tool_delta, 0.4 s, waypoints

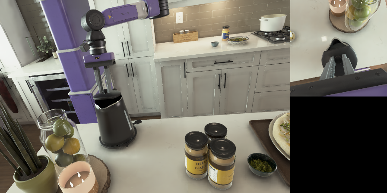R -209 312 673, -2 97 -23, -100 0 7, 24. Camera 571, -7 48 88, 99 14 0

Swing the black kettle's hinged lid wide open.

R480500467500515500497
